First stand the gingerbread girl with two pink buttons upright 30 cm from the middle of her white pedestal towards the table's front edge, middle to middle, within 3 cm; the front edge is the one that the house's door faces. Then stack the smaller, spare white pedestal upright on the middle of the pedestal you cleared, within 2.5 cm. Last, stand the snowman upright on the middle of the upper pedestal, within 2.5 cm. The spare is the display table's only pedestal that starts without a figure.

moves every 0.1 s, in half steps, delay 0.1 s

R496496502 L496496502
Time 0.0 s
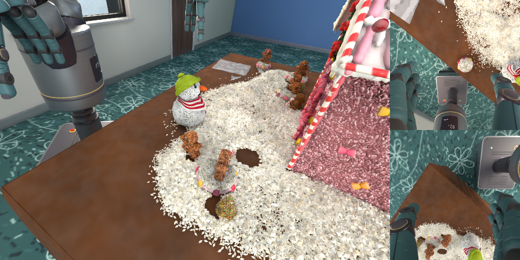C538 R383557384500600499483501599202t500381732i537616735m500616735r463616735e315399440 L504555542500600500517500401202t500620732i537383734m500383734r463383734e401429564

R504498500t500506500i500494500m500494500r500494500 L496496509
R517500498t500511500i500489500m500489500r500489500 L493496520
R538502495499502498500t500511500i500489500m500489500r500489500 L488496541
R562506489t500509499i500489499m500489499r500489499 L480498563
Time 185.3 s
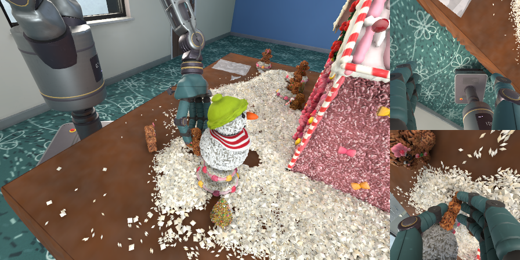C538 R504622393506588452556537575033t500465732i537517734m500527737r463517734e437454460 L482555618500600500516500401202t500620732i537383734m500383734r463383734e383417601

R487510493
R480502488
R476502486
R474502482
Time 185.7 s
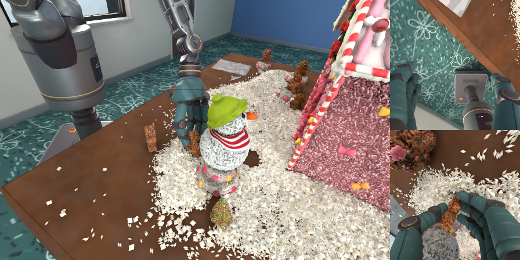C538 R501624391506588452556537575033t500465732i537517734m500526737r463517734e437455460 L482555618500600500516500401202t500620732i537383734m500383734r463383734e383417601

R474500482
R475500484
R476500486 L498496501
R475500484
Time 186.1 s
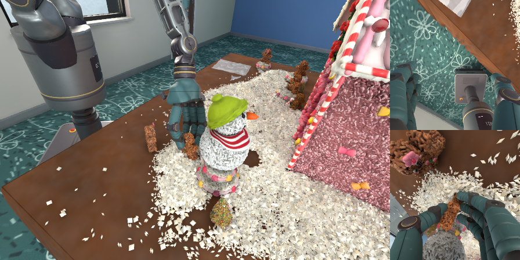C538 R497624388507588453556536575033t500464732i537517734m500526736r463517734e436453459 L482555618500600500517500401202t500620732i537383734m500383734r463383734e383417601

R474500482
R473498483
R475496484
R480492488
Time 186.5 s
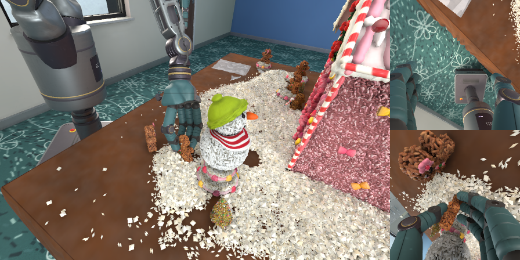C538 R492624384507588453556536575033t500465732i537517734m500526736r463517734e435452458 L482555618500600500516500401202t500620732i537383734m500383734r463383734e383417601

R487482493
R495472498t500507498i500499500m500489497r500499500
R503470505
R508476510
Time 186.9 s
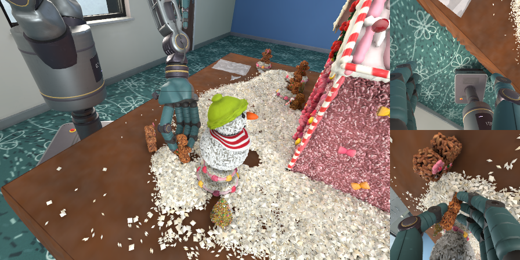C538 R491620384507588453555536575032t500466732i537516734m500526737r463516733e433448457 L482555618500600500516500401202t500620732i537383734m500383734r463383734e383417601

R515484515
R519490517
R519494517
R519494517
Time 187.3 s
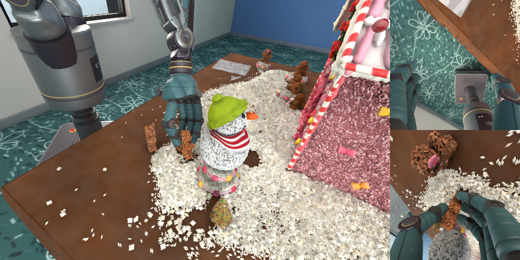C538 R495618386506588452555537575032t500466731i537516734m500526737r463516733e433448457 L482555618500600500516500401202t500620732i537383734m500383734r463383734e383417601

R519494517
R517496518
R518496515
R514496513
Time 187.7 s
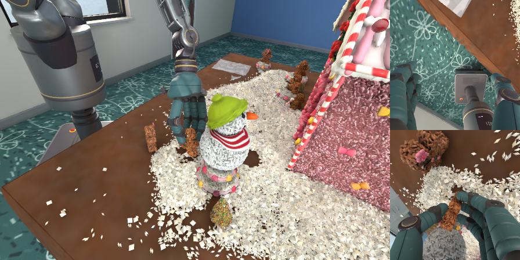C538 R499618389506588452555537575032t500466731i537516734m500526737r463516733e433449458 L482555618500600500516500401202t500620732i537383734m500383734r463383734e383417601

R507496508
hold
hold
hold
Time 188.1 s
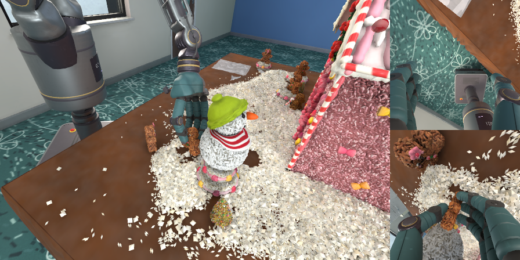C538 R500618391506588452555537575032t500466731i537516734m500526737r463516733e434450458 L482555618500600500516500401202t500620732i537383734m500383734r463383734e383417601

hold
R496500500
R492504498
R490508494
R492510493
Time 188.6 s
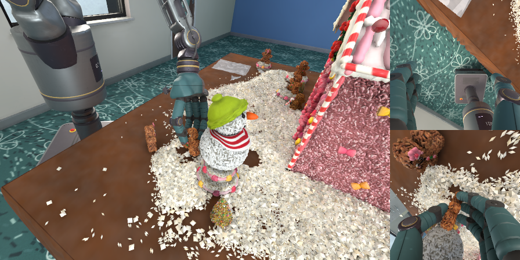C538 R500620390506588452555537575032t500466731i537516734m500526737r463516733e435451458 L482555618500600500517500401202t500620732i537383734m500383734r463383734e383417601

R494512497
R497512499
R498508501
R498504501
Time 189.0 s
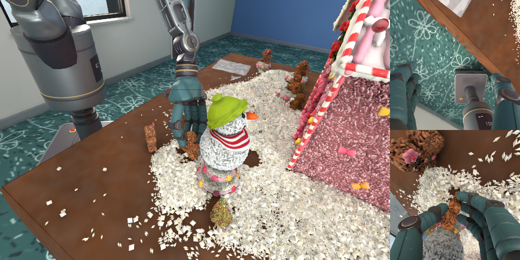C538 R499623389506588452556537575032t500466731i537516734m500526737r463516733e436454459 L482555618500600500516500401202t500620732i537383734m500383734r463383734e383417601

R497502504
R498504501
Rt500502499i500507501m500496497r500506501
Rt500496500i500518501m500508498r500517501
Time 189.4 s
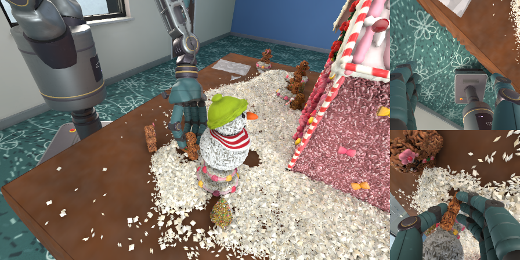C538 R499624389506588452556537575032t500465731i537515733m500525737r463516733e436454459 L482555618500600500516500401202t500620732i537383734m500383734r463383734e383417601

Rt500492500m500509498r500521501
R499500503t500491500i500515501m500512499r500521500
Ri500515501m500513500r500513500
Rt500497500i500514501m500509500
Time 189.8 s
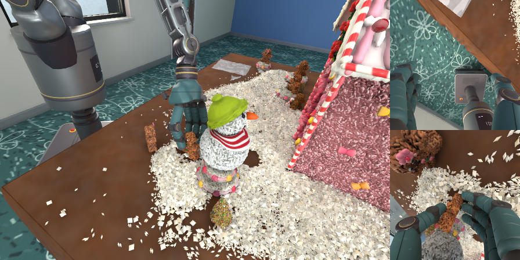C538 R499625389506588453555537575050t500457732i537532734m500535735r463538734e436454459 L482555618500600500516500401202t500620732i537383734m500383734r463383734e383417601

Ri500510501m500505500
Ri500507500
hold
Ri500505501
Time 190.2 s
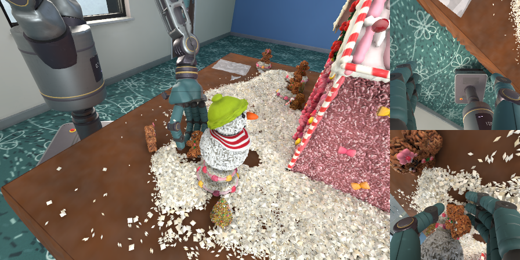C538 R499624389506588453555537575058t500455732i537541734m500542735r463543735e436454459 L482555618500600500517500401202t500620732i537383734m500383734r463383734e383417601

hold
Rr500499500
hold
hold
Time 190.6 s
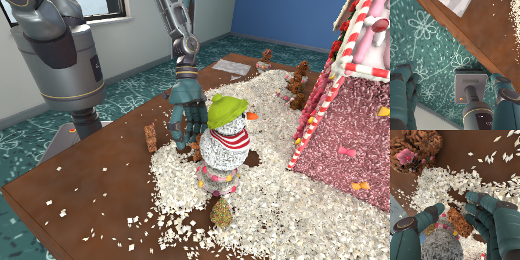C538 R499624389506588453555537575058t500455732i537542734m500542735r463542735e436454458 L482555618500600500517500401202t500620732i537383734m500383734r463383734e383417601

Rr500499500
Ri500504502
Rr500499500
hold
hold
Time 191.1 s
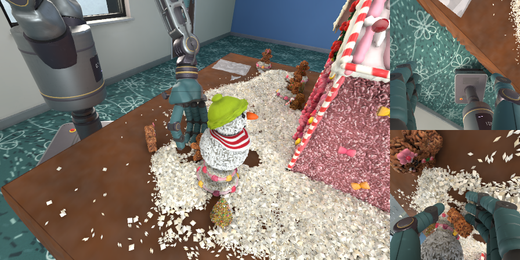C538 R499624389506588453555537575058t500455732i537541734m500542735r463542735e436454458 L482555618500600500517500401202t500620732i537383734m500383734r463383734e383417601

Ri500505501
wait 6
Ri500506501
hold
hold
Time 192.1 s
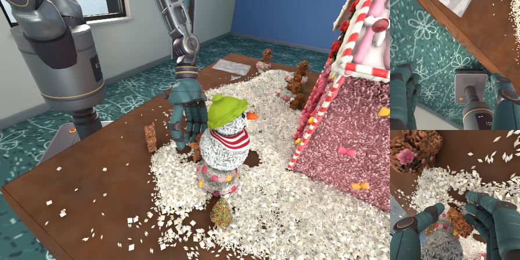C538 R499624389506588453555536575058t500455732i537542735m500542735r463542735e436454458 L482555618500600500517500401202t500620732i537383734m500383734r463383734e383417601

Rr500499499
hold
hold
hold
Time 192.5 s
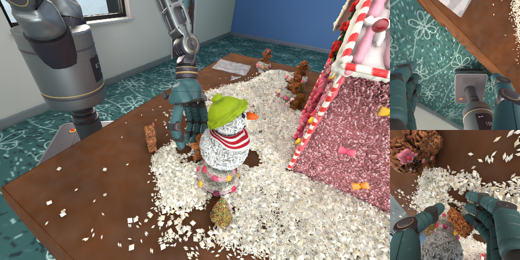C538 R499624389506588453555537575058t500455732i537542734m500542735r463541734e436454458 L482555618500600500517500401202t500620732i537383734m500383734r463383734e383417601

hold
hold
hold
Rr500500501
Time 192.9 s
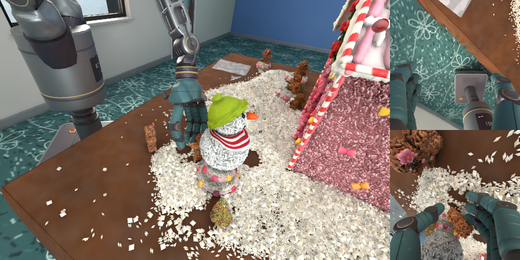C538 R499624389506588453555537575058t500455732i537542734m500542735r463541734e436454458 L482555618500600500517500401202t500620732i537383734m500383734r463383734e383417601

hold
hold
hold
hold
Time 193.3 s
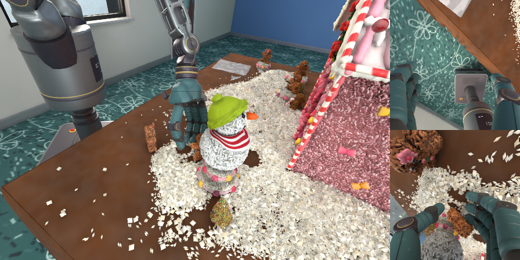C538 R499624389506588453555537575058t500455732i537542734m500542735r463542735e436454458 L482555618500600500517500401202t500620732i537383734m500383734r463383734e383417601

Ri500506502
hold
hold
Rr500499499
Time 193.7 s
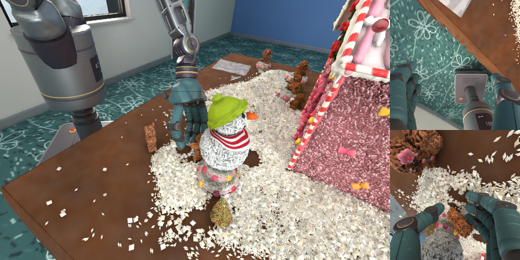C538 R499624389506588453555537575058t500455732i537542735m500542735r463542735e436454458 L482555618500600500517500401202t500620732i537383734m500383734r463383734e383417601

hold
hold
hold
Ri500506501
